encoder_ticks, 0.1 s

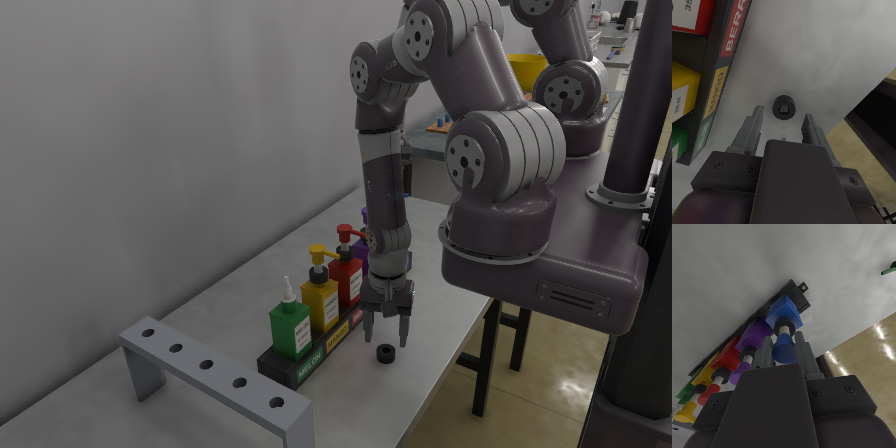R joints 0 24 37 99 1 20 29, 405 -187 220, -1 0 -100, -49 -87 0, 30. L joints -29 41 61 90 0 -11 -41, 265 75 55, 0 0 -100, -94 -34 0, 56. Torso joints 854. Base. Camera -80 731 688, 50 -73 -46, -83 -56 -3
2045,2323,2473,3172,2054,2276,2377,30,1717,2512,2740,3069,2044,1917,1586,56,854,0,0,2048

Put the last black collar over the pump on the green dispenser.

2045,2326,2474,3170,2054,2273,2378,21,1717,2512,2740,3069,2044,1917,1586,56,854,0,0,2048
